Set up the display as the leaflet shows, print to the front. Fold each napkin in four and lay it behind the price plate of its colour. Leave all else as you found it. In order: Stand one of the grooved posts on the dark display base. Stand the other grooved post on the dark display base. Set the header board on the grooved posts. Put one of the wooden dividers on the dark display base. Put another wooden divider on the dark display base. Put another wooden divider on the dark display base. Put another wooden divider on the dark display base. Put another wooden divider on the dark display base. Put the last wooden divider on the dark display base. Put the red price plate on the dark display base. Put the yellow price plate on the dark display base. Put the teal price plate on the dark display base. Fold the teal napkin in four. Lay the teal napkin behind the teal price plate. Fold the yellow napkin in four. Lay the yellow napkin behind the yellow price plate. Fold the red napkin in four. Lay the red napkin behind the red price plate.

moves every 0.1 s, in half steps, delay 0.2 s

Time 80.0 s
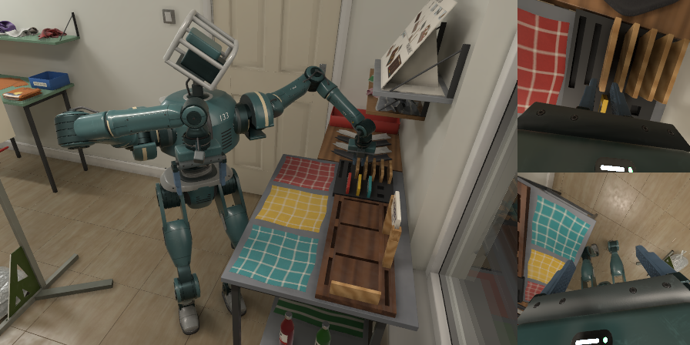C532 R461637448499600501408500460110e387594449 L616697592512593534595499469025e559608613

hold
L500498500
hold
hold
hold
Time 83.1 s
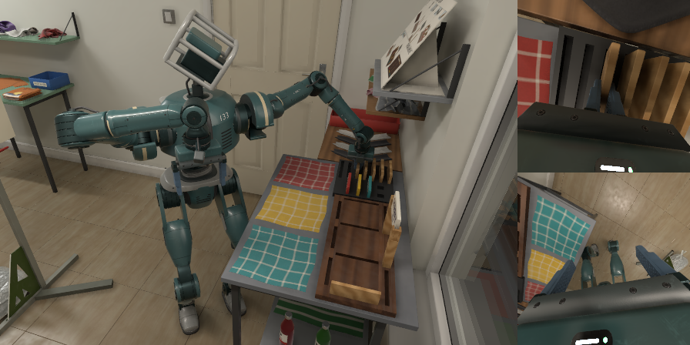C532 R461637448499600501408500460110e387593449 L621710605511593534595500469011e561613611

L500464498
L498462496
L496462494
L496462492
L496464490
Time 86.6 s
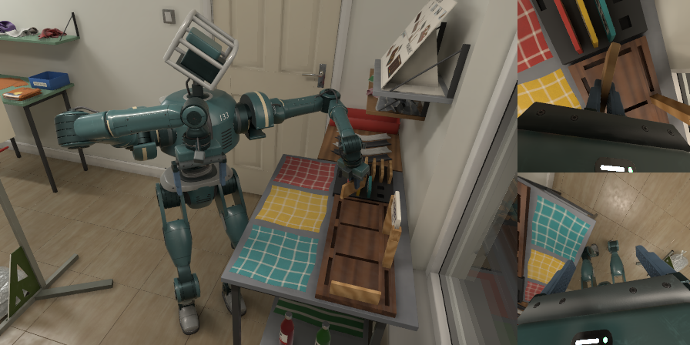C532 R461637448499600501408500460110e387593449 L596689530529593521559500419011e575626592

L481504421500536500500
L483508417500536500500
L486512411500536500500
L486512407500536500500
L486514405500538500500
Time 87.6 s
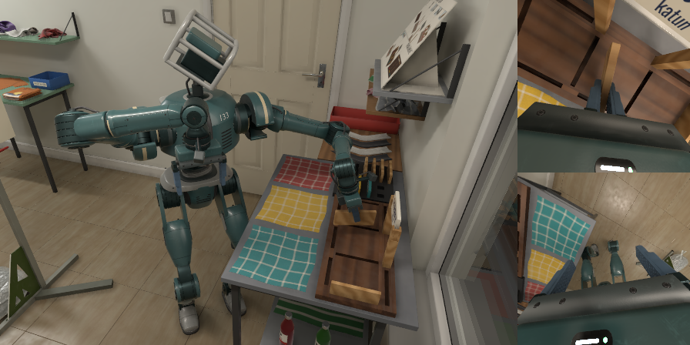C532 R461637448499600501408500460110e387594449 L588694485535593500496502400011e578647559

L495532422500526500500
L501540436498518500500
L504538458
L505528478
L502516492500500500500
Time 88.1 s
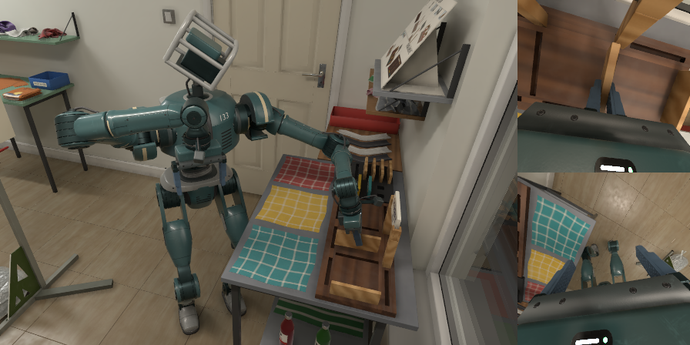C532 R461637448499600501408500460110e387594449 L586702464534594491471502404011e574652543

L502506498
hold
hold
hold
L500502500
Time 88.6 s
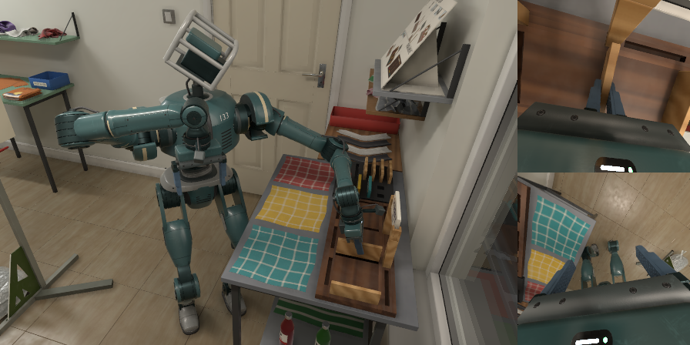C532 R461637448499600501408500460110e387594449 L587706461534594491470502405011e573654540

L500506500498500500500
L498510500
L500510502
L500510500
L500510500
L498510500
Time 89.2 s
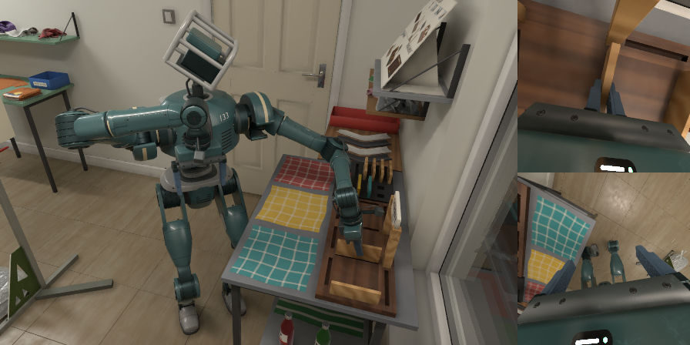C532 R461637448499600501408500460110e387594449 L587708461534593490470501405011e573655541

L500510500
L500508500
L500508500
L500508500
L500510500
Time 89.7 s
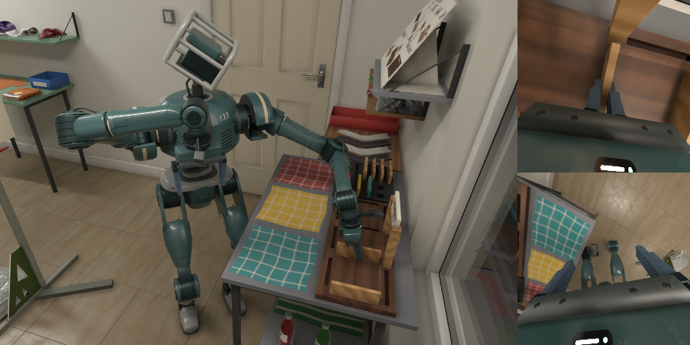C532 R461637448499600501408500460110e387594449 L587710461534593490470501405011e573655541

L500510500
L500510500
L498512500
L500500500
hold
hold
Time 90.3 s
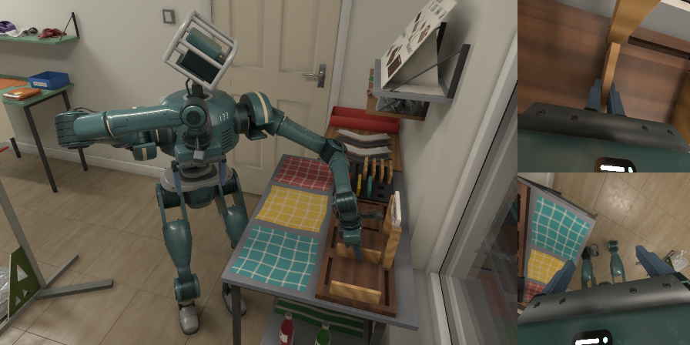C532 R461637448500600501408500460110e387594449 L587712461534594490470501405011e572656541

hold
hold
hold
L500500500500500500514
hold
hold
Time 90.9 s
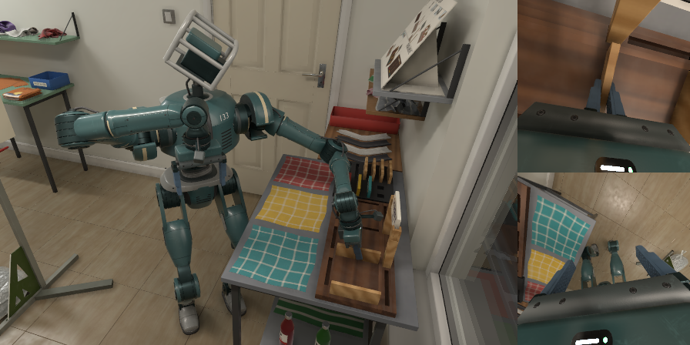C532 R461637448499600501408500460110e387594449 L587712461534594490470501405013e572656541

hold
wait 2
L498488500
L496472502
L494452510500498500500
L495440520500494500500
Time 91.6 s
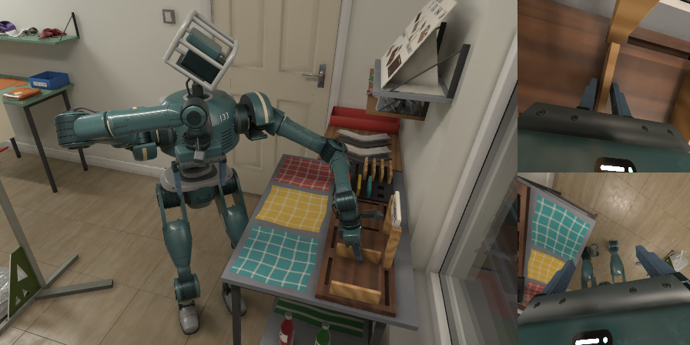C532 R461637448499600501408500460110e387594449 L586710461534593490470501405025e573656541

L500442540500486500500
L508454560502478500500
L513472581502470500500
L516484593502464500500
L518488599500462500500
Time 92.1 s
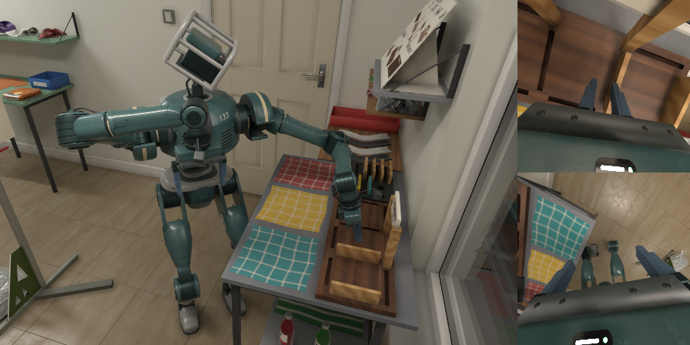C532 R461637448499600501408500460110e387594449 L586697470535593494482501402025e576651546

L520488599500462500500
L518488599502462500500
L518488599502462502500
L518488599500462502500
L520488597500464500500
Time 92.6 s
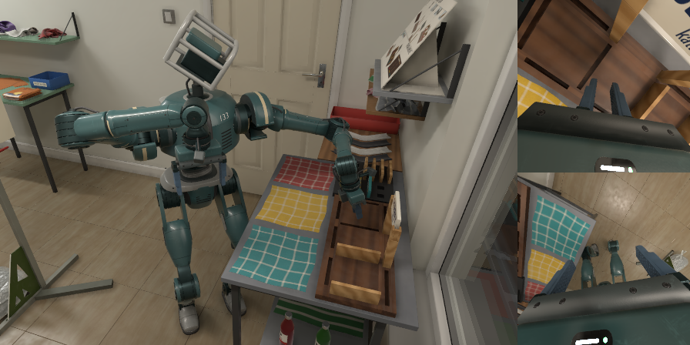C532 R461637448499600501408500460110e387594449 L591693496536593506515500401025e579645565

L520490595502464500500
L524494591502462500500
L528496587500462500500
L533498583500462500500
L533500581500462500500
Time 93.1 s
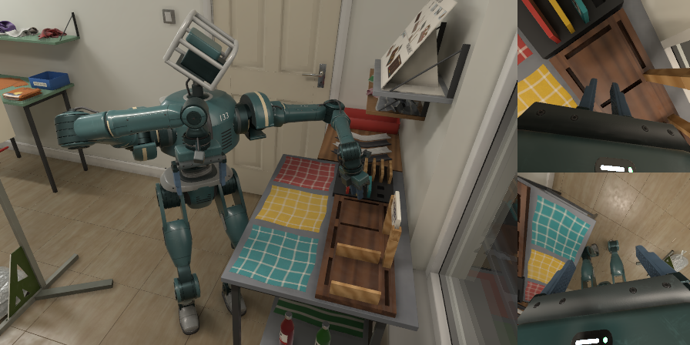C532 R461637448499600501408500460110e387594449 L597691521532593517547500412025e577633585

L535502582500462500500
L535500580500464500500
L535500580500462500500
L533500579500462500500
L533500581500462500500
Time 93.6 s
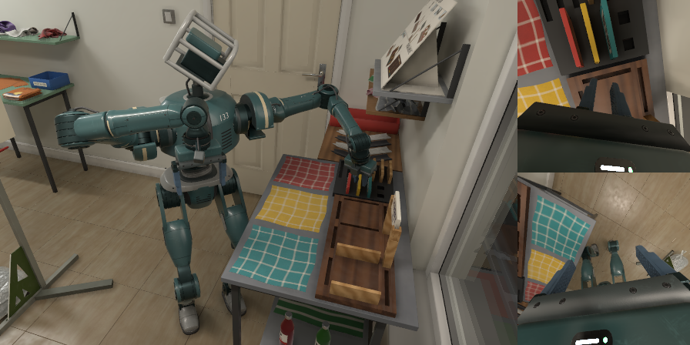C532 R461637448499600501408500460110e387594449 L605690543524593526574500433025e572622597

L535500581500464500500
L535502580500466500500
L535506580500470500500
L535510581500476500500e485488517
L537518584500486498500e485490517
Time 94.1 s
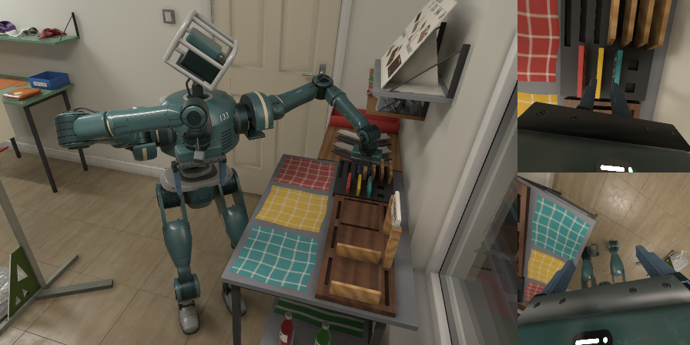C532 R461637448499600501408500460110e387594449 L614691564514593533592500460025e567614604

L537524582498494498500e487492515
L537526582e492494510
L535524576e496500506
L526518557
L515510535
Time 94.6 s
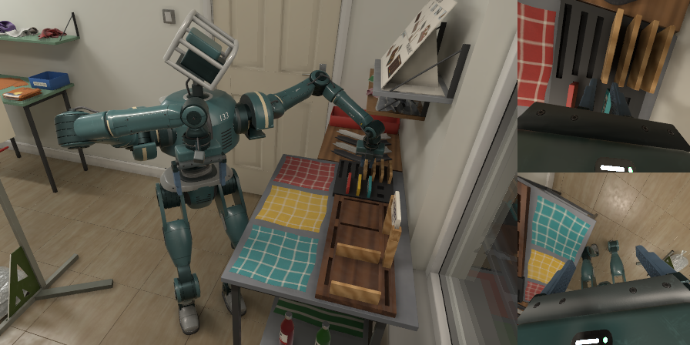C532 R461637448499600501408500460110e387594449 L624696586512594533595499469025e564611608

L507504516
hold
hold
hold
L500504502
L502510508500498500500
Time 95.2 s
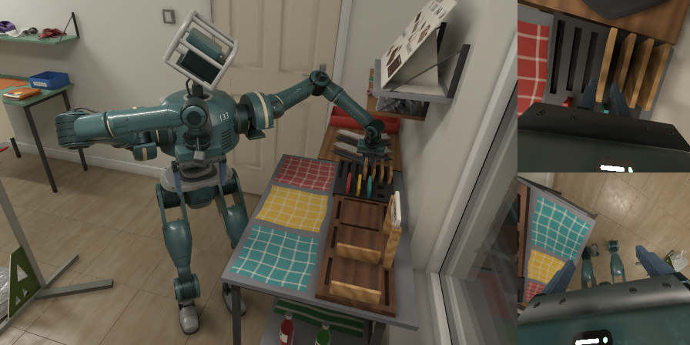C532 R461637448499600501408500460110e387594449 L627698592512594533595499469025e563611608

L505518518
L509524524
L509530526502500498500
L509534526
L507536522
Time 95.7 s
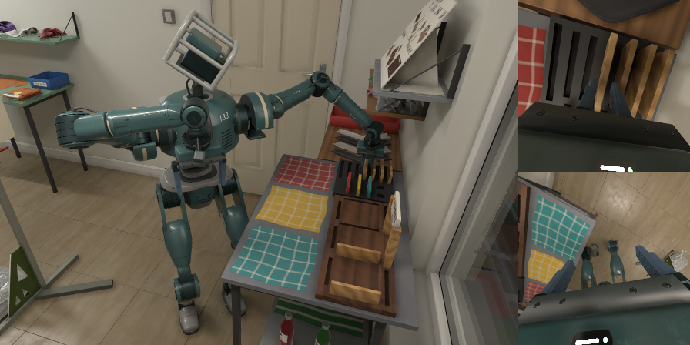C532 R461637448499600501408500460110e387594449 L628702596511594533595499470025e564612608

L507534518
L504526512
L504516510
hold
hold
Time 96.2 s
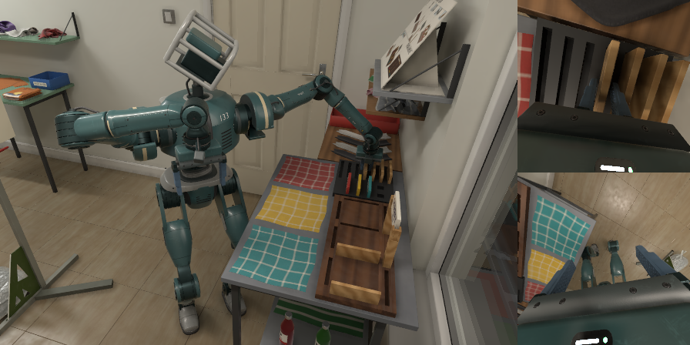C532 R461637448499600501408500460110e387594449 L629710601512593534595499470025e566615605

hold
L500500500500500500475
hold
hold
hold
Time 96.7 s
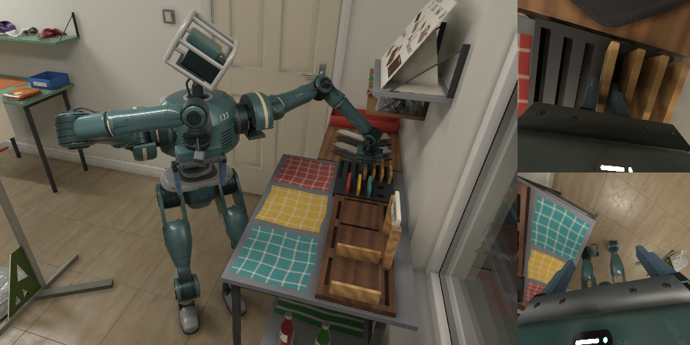C532 R461637448499600501408500460110e387594449 L630711602512593534595499470015e566615605

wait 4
L500496498
L500488498
L500478500
L500470502
L500464500
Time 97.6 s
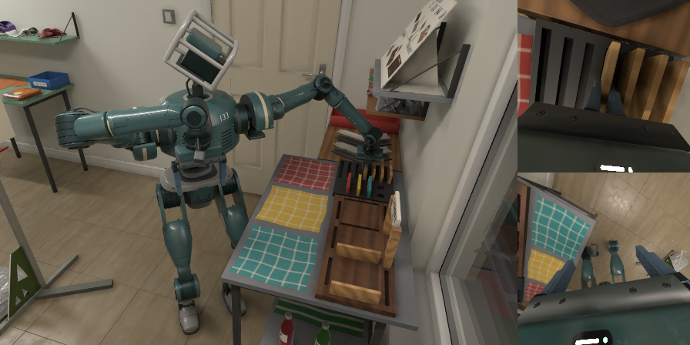C532 R461637448499600501408500460110e387594449 L629710601512593534595499469011e566615605

L498462496
L498460494
L496462492
L496464490e490494512
L496468490
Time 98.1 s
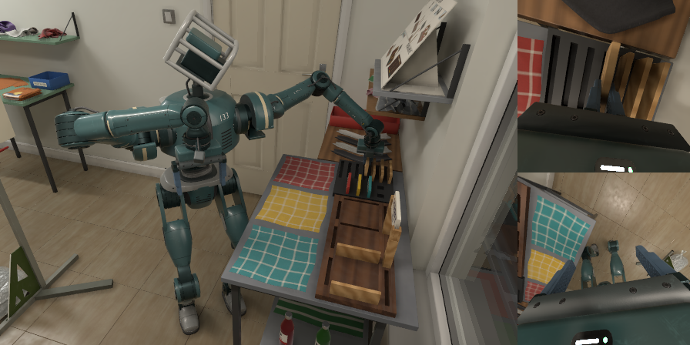C532 R461637448499600501408500460110e387594449 L629700601512593534595499470011e563611608

L498476494
L498486498
L500494498
hold
hold
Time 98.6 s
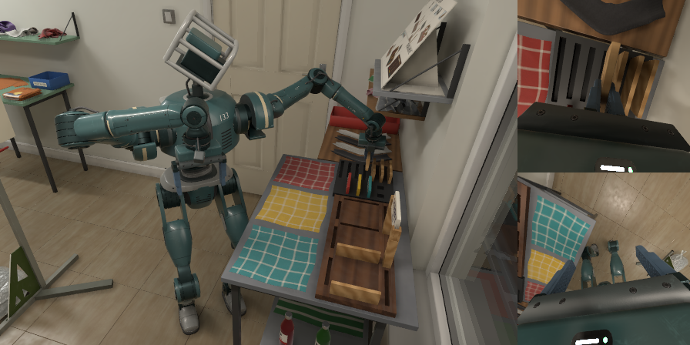C532 R461637448499600501408500460110e387594449 L629693599512593534595499470011e561609610

hold
L495498488
L487496473
L476492451
L467488433
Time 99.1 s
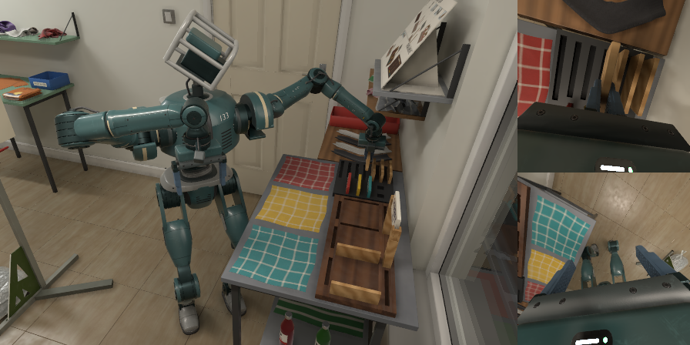C532 R461637448499600501408500460110e387594449 L628693597512593534595499470011e561609610

L461486420500500502500
L459488416
L461490420500506502500
L465492426500512500500
L471494433500522500500
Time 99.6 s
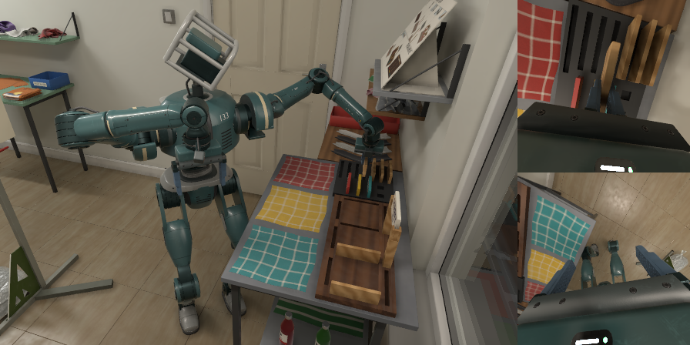C532 R461637448499600501408500460110e387594449 L619690578512593534595499469011e563609608

L476498441500528500500
L478500447500534502500
L480502449500536502500e506514498
L480500449500538500500
L480500449498536500500
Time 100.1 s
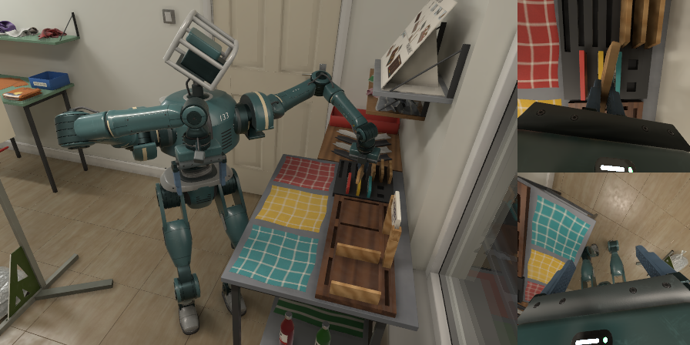C532 R461637448499600501408500460110e387594449 L612689562519593531585500448011e565610605

L480502447500536500500
L480502447500538500500
L480502447500538500500
L480500449500536502500
L482502447500536502500
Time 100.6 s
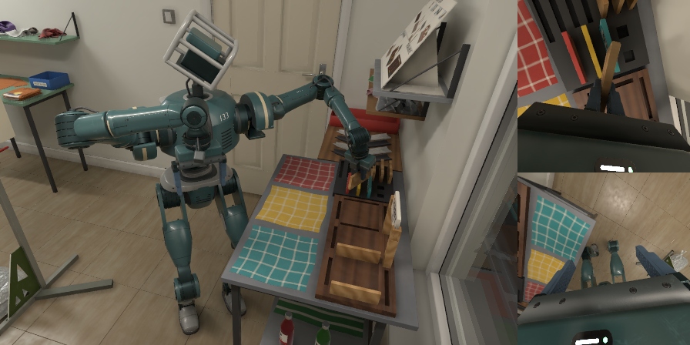C532 R461637448499600501408500460110e387594449 L607690548528593523563500422011e567614603

L482504445500538500500
L484508443500538500500
L486510443500536500500
L488512441500538500500
L490512442500538500500
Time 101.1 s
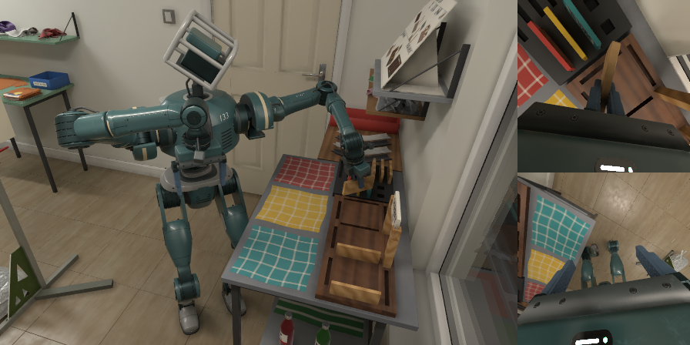C532 R461637448499600501408500460110e387594449 L602691534533593513534501406011e571619599

L490512442498536500500
L488512441498536500500
L488512441500538500500
L490512442500538500500
L490514442500534500500
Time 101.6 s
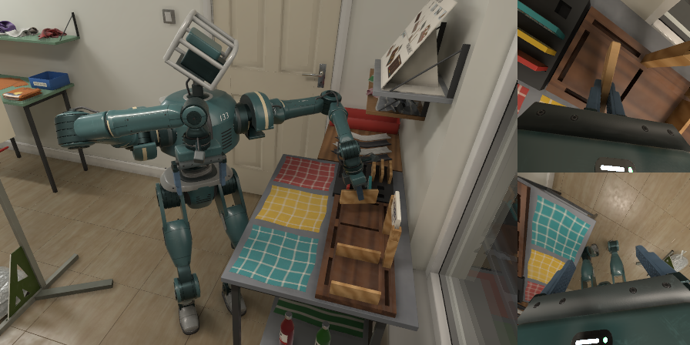C532 R461637448499600501408500460110e387594449 L599694518535594501500501400011e575626592

L492520444500532500500
L496530448500526500500
L502538454500520500500
L505538468
L505530482
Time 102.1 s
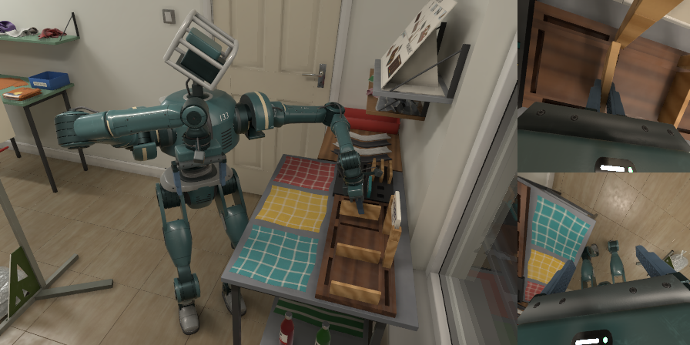C532 R461637448499600501408500460110e387594449 L598700504534594492473501404011e577636583

L504516492
hold
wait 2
L498502500
L498506500498502500500
L498508500
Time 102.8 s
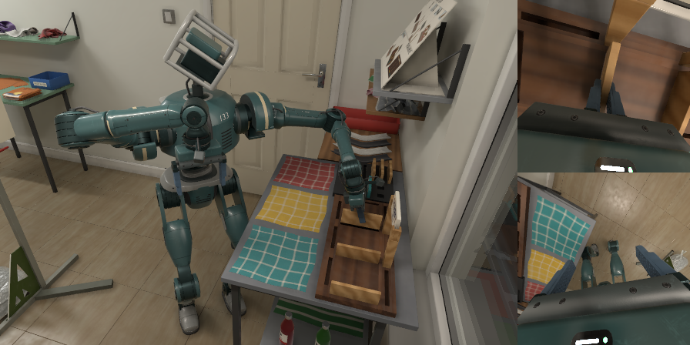C532 R461637448499600501408500460110e387594449 L599705500534594491470501405011e578641579

L500508502
L500510502
L500510500
L498510500
L500508500
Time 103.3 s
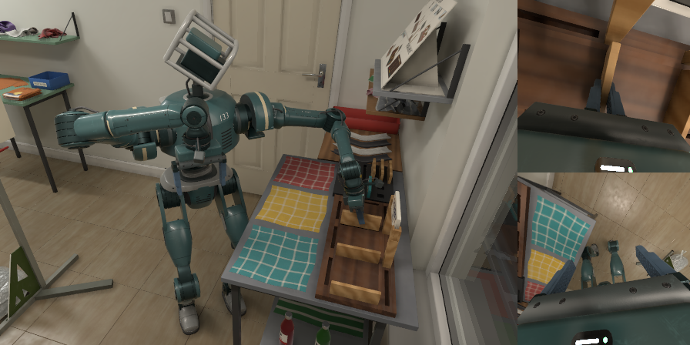C532 R461637448499600501408500460110e387594449 L599707501534594490469501405011e578641579

L498510500
L498510500
L498510500
L500510500500500500500
L500510500
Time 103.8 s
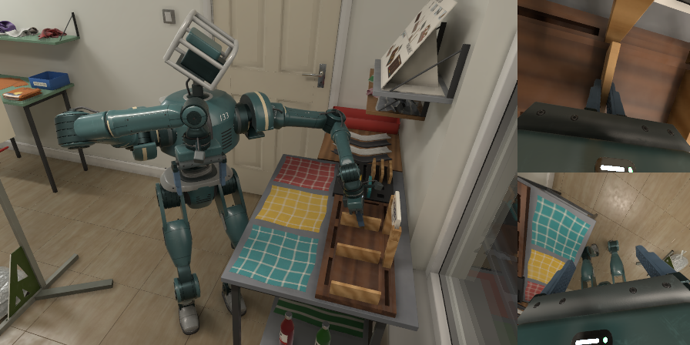C532 R461637448499600501408500460110e387594449 L599710500534593490469501405011e578642579

L500508500
L500500500
hold
hold
hold
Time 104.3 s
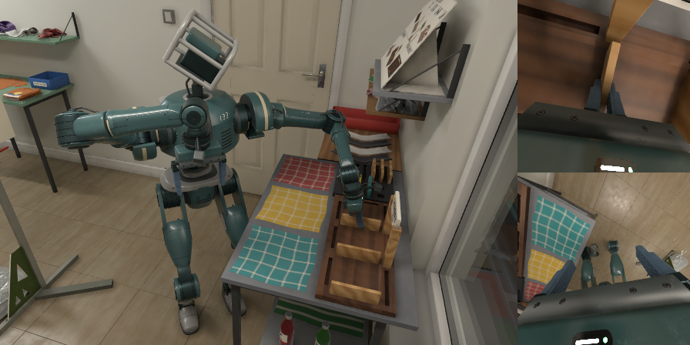C532 R461637448499600501408500460110e387594449 L599711500534593490469501405011e578642579

hold
hold
L500500500500500500514
hold
hold
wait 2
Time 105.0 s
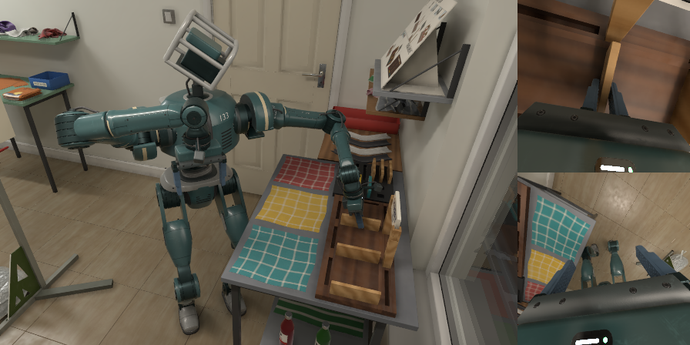C532 R461637448499600501408500460110e387594449 L598711500534593490469501405022e578642579

hold
L498488502
L496472502
L496450506500498500500
L495440514500494500500
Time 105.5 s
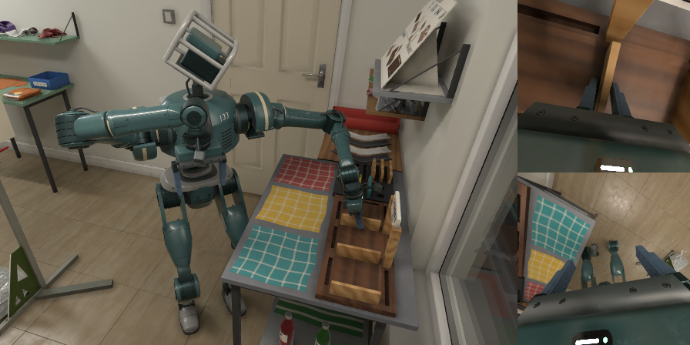C532 R461637448499600501408500460110e387594449 L598711501534593490469501405025e578642579

L501444526500486500500
L506458538500478500500
L514472551500470500500
L520484559502464500500
L519490563500462502500
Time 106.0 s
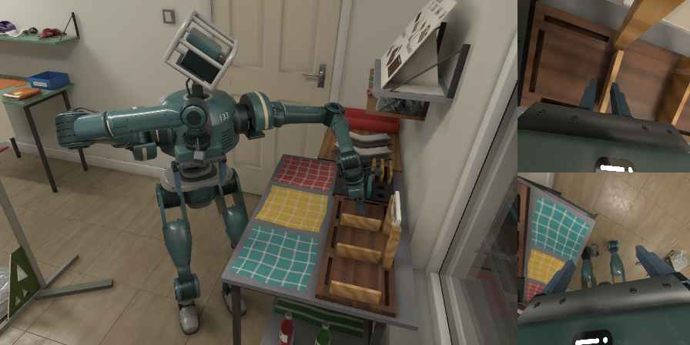C532 R461637448499600501408500460110e387594449 L598697506535593493478500402025e577635584

L519492563500462500500
L519492563500462500500
L519492563500462500500
L521490563500462500500
L520490561502462500500
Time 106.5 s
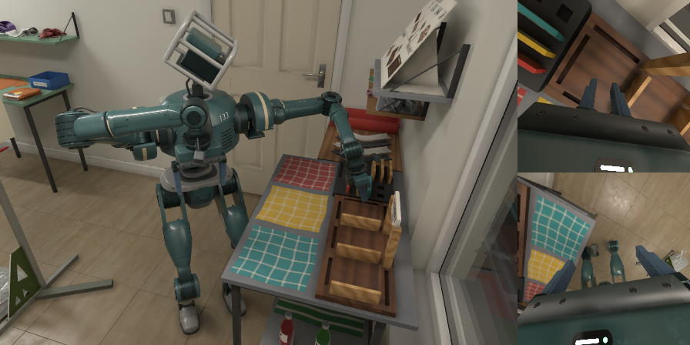C532 R461637448499600501408500460110e387594449 L603694522536593504512500401025e575626592

L520492559502464500500
L522494555500464500500
L526494551500462500500
L526496549500462500500
L526498547500462500500
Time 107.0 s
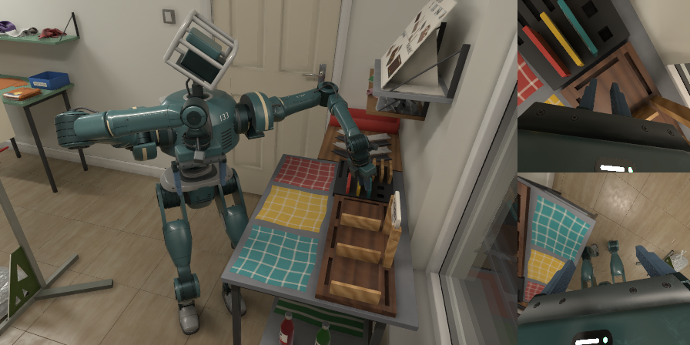C532 R461637448499600501408500460110e387594449 L609692537532593516544500410025e571619598

L526498547500464500500
L528498547500464500500
L528498545500462500500
L526500545500462500500
L526500545500464500500
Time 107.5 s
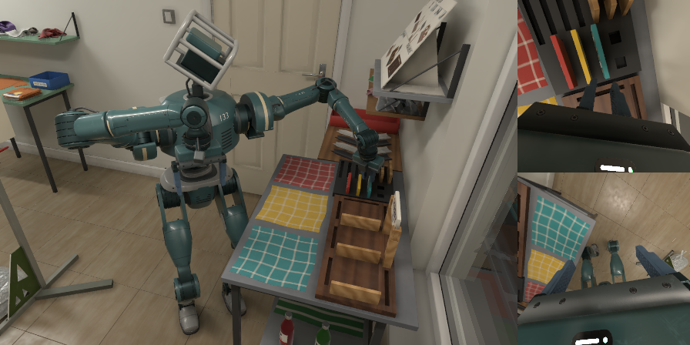C532 R461637448499600501408500460110e387594449 L616691550525593525572500430025e570616600

L526498545500464500500
L526498545500464500500e500506502
L528504551500470500500e498506506
L532510559498478500500
L535516572498486500500
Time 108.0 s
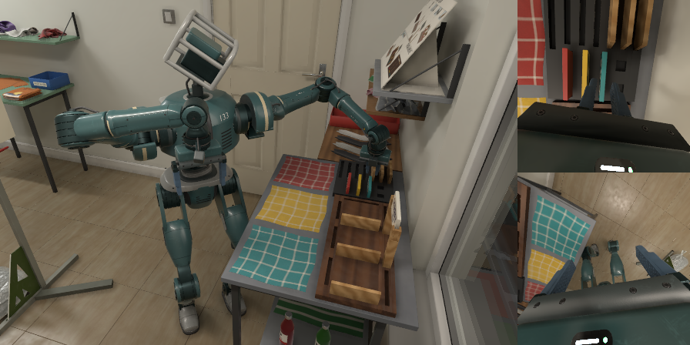C532 R461637448499600501408500460110e387594449 L623691562515593532591499458025e570615600

L537522580500492498500
L537524580
L533524573
L526518557
L515512537
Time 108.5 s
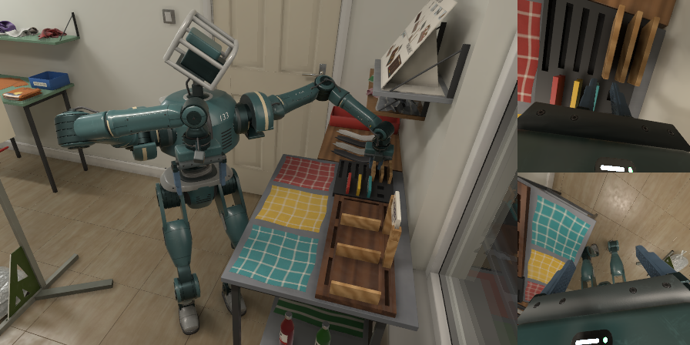C532 R461637448499600501408500460110e387594449 L631695581512594533595499470025e568614602

L507506516
hold
L500500500
hold
hold
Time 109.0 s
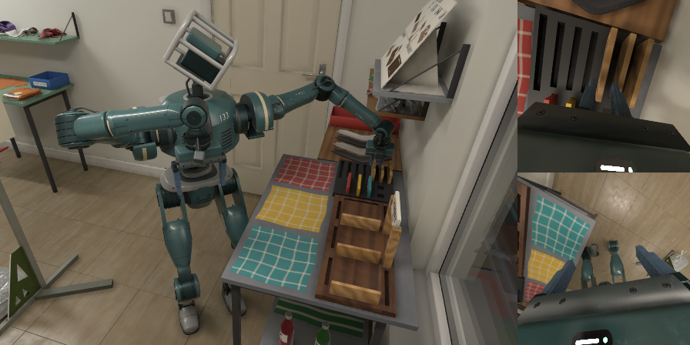C532 R461637448499600501408500460110e387594449 L635698590512594533595499470025e568614602

L502504504
L504508510
L505516518
L507524522
L509530526
L507534526
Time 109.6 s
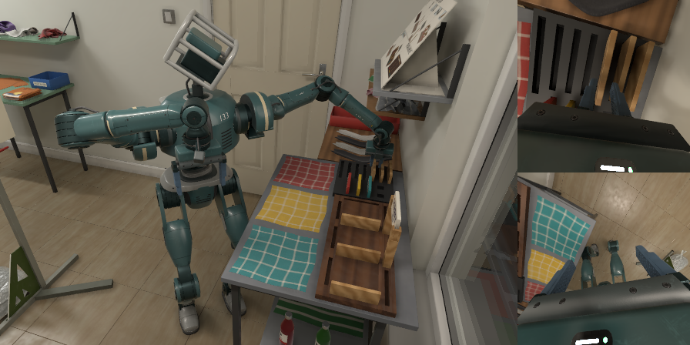C532 R461637448499600501408500460110e387594449 L636699592512593533595499469025e568615602

L507534524
L507534518
L505526512
L502516508
hold
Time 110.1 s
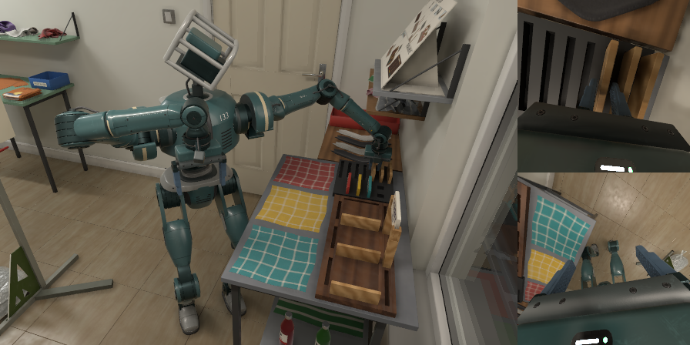C532 R461637448499600501408500460110e387594449 L638708598512594533595499469025e570618600

L500502502
hold
hold
L500500500500500500475
hold
hold
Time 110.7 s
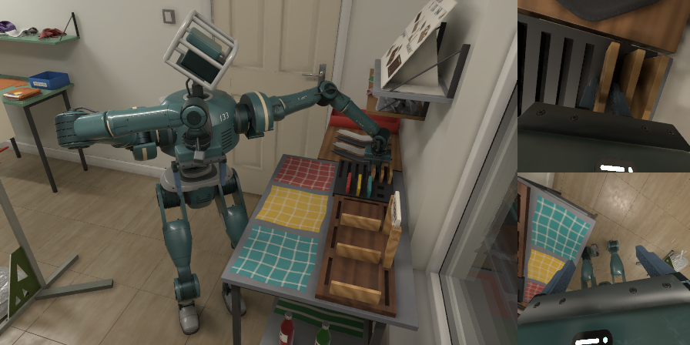C532 R461637448499600501408500460110e387594449 L638710599512594533595499469025e571619599

hold
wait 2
L500496500
L500488500
L500478500
L500470500
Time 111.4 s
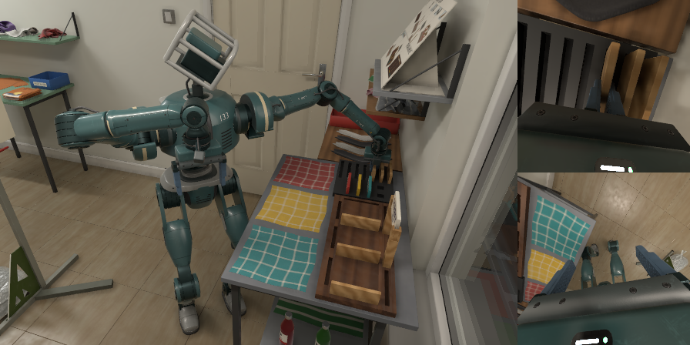C532 R461637448499600501408500460110e387594449 L638710599512594533595499469011e571619599

L500464498
L498460496
L498462492
L496462492
L496466490
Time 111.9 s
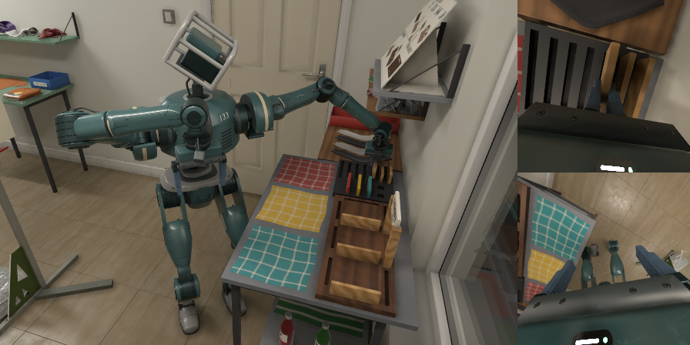C532 R461637448499600501408500460110e387594449 L638702599512594533595499469011e569615602

L496466492
L498476494e494496508
L498486496e496502508
L500494498
hold
